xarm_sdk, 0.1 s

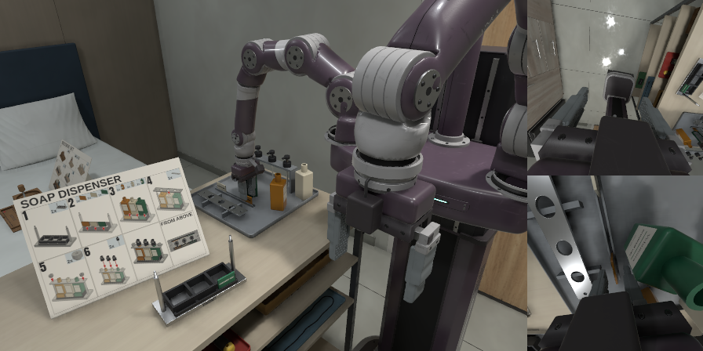R 85 -584 47, 0 0 -100, -100 -5 0, 30. L 467 122 384, 0 0 -100, 0 -100 0, 94. Base. Camera 795 290 692, -60 -66 -45, -73 69 -4
right.set_servo_cartesian([85.1, -583.6, 47.2, -180.0, 0.1, -87.1])
right.set_gripper_position(270)
left.set_servo_cartesian([466.9, 121.6, 383.8, -179.9, 0.1, 0.0])
left.set_gripper_position(850)
base.move(0.0, 0.0, 0.0)

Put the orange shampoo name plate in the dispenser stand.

right.set_servo_cartesian([85.2, -583.6, 42.6, -180.0, -0.1, -87.1])
left.set_servo_cartesian([467.0, 122.0, 383.7, -180.0, 0.1, 0.0])
base.move(0.0, -0.1, 0.0)
